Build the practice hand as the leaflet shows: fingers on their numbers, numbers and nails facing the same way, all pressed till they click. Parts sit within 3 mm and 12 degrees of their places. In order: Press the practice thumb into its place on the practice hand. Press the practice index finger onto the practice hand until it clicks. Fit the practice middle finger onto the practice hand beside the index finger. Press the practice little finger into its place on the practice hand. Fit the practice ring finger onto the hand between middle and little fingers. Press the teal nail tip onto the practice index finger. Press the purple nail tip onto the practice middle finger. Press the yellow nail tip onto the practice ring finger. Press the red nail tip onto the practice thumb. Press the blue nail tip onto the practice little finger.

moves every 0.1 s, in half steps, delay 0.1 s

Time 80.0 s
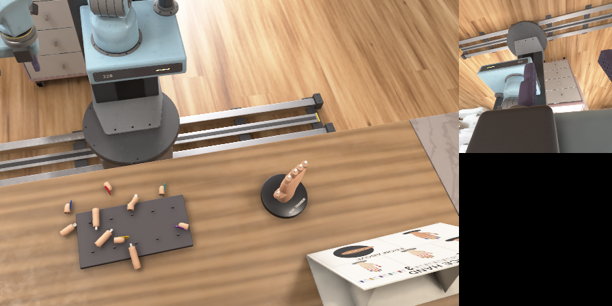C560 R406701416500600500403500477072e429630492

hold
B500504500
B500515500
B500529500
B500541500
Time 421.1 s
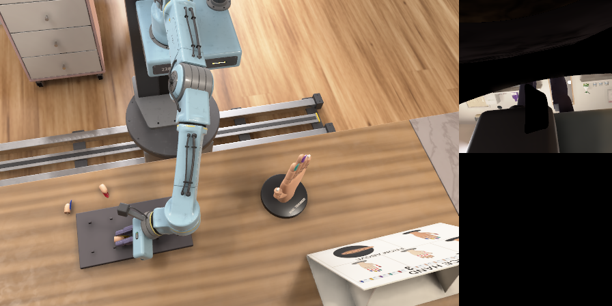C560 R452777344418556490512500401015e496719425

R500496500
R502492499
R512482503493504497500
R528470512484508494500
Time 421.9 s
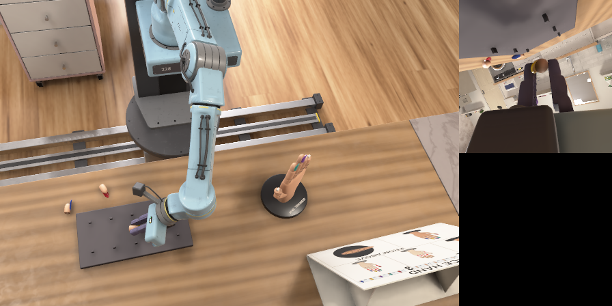C560 R465766349423562486497474403015e503703430

R597442539450534475500
R601440541450534472500
R601442541452536471500
R598442540453538472500
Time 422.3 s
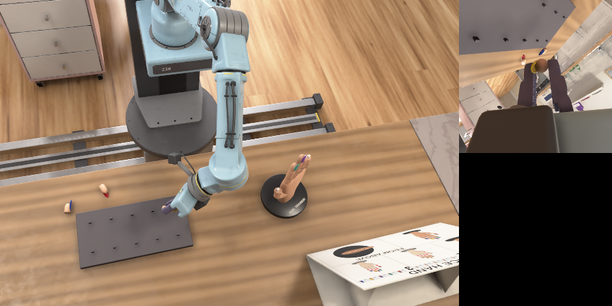C560 R486753358432570479467444424015e514685441

R600444539455538471500
R600444539456538470500
R600442539457540467500
R600444539458540466500
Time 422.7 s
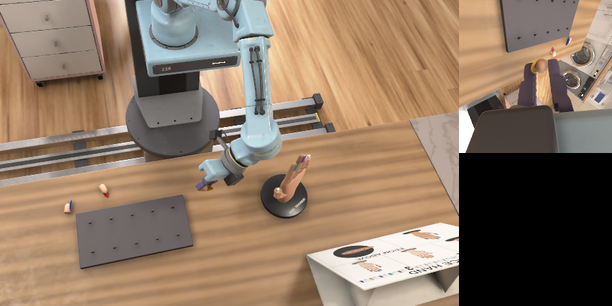C560 R508741366441576472435435460015e522672453

R602446540460542465500
R600448539463542465500
R604448541463542462500
R605452543465542461500
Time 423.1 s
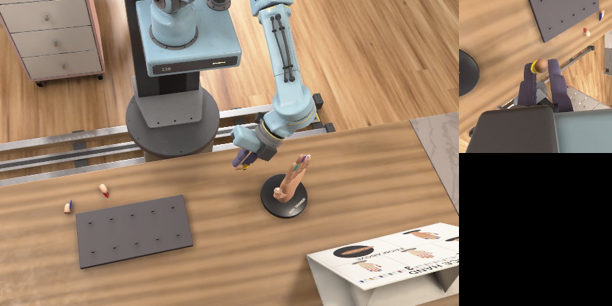C560 R530729375452581465413450503015e529664466

R602458540468542462500
R604464539469540463500
R597474539472538464500
R583488534477532468500
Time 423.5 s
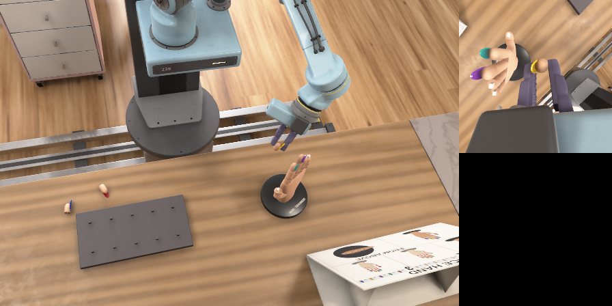C560 R554720384464583457410481540015e536661477

R559498524485524476500
R537504513492514486500
R516506506495506494500
R506504501
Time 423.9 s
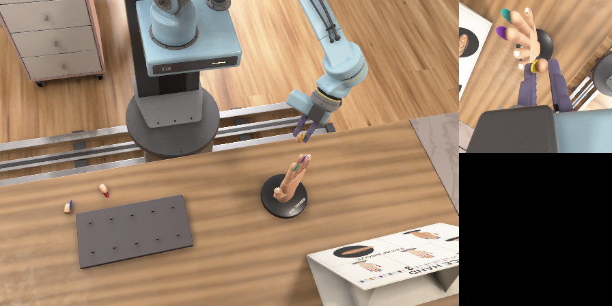C560 R565720389470583454416499554015e540661482

hold
R500500500
hold
R502500496
R506502488500502500500
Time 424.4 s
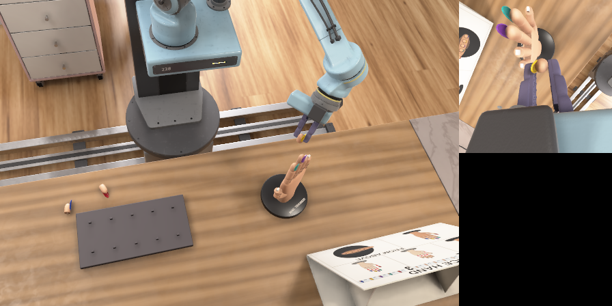C560 R565720389470583454416500554015e541662482

R511504477
R514504465500502500500
R516506464502502499500
R515512472502502499500
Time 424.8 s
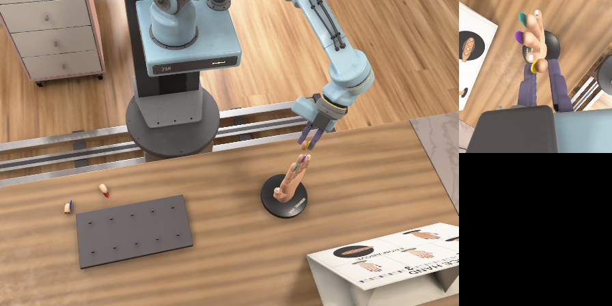C560 R568720383469583454417500556015e542667478

R508514484500502500500
R503514493
R500512497
R500510500
